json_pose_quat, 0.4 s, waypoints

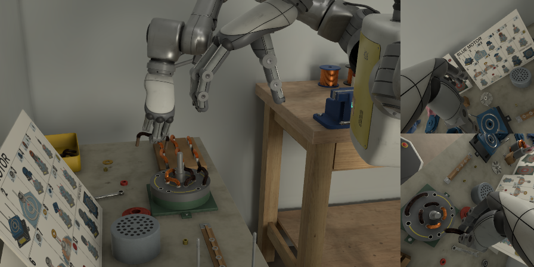R 587 17 177, 33 -34 -88, -26 87 -42, 3, tips 17 39 134, 26 58 136, 7 60 135, -12 47 60. L 368 350 374, 0 0 -100, -92 -39 0, 104, tips 9 10 133, 25 -112 135, 6 -113 135, -11 -113 131. Base. Camera 321 1020 566, 15 -92 -35, -99 -16 0
{"right": {"position": [0.587, 0.017, 0.177], "rotation": [0.137, -0.162, 0.957, -0.198], "gripper": 0.003, "thumb": [0.017, 0.039, 0.134], "index": [0.026, 0.058, 0.136], "middle": [0.007, 0.060, 0.135], "ring": [-0.012, 0.047, 0.060]}, "left": {"position": [0.368, 0.350, 0.374], "rotation": [0.001, 0.833, -0.553, 0.000], "gripper": 0.104, "thumb": [0.009, 0.010, 0.133], "index": [0.025, -0.112, 0.135], "middle": [0.006, -0.113, 0.135], "ring": [-0.011, -0.113, 0.131]}, "base": [0.000, 0.000, 0.000]}

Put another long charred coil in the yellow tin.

{"right": {"position": [0.720, -0.057, 0.154], "rotation": [0.251, -0.152, 0.932, -0.212], "gripper": 0.000, "thumb": [0.018, 0.052, 0.130], "index": [0.024, 0.052, 0.133], "middle": [0.007, 0.054, 0.132]}, "left": {"position": [0.368, 0.350, 0.375], "rotation": [0.000, 0.833, -0.553, -0.001]}}
